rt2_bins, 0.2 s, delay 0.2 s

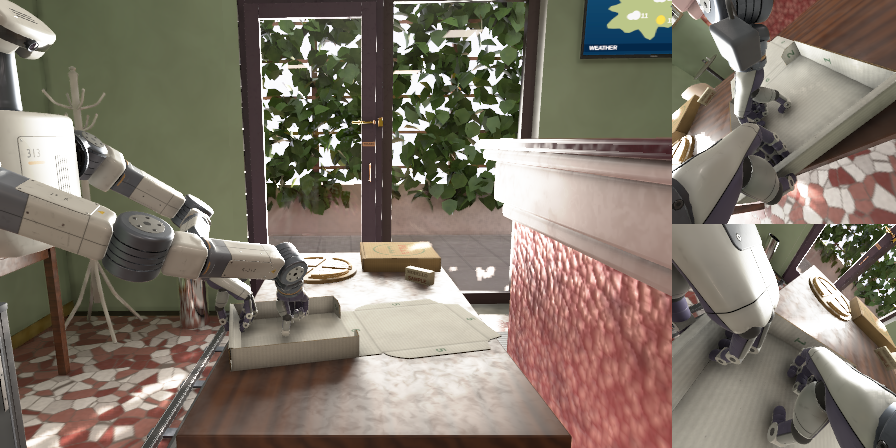R 580 138 818, 1 -5 -100, -5 100 -5, 27, tips 16 17 107, 17 75 105, 6 44 74, -9 40 66, -21 39 60. L 456 121 842, -7 -1 -100, -98 -16 7, 19, tips 15 -32 123, 21 -65 125, 4 -65 124, -12 -63 121, -27 -64 109. Base. Camera 718 -921 1282, -1 98 -18, 100 1 -1

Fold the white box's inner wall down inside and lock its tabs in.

0 128 128 128 128 128 128 178 128 128 128 128 129 129 128 128 128 128 128 128 128 128 128 128 128 127 128 128 128 206 128 131 129 129 126 128 128 127 129 128 128 128 128 128 128 128 128 128
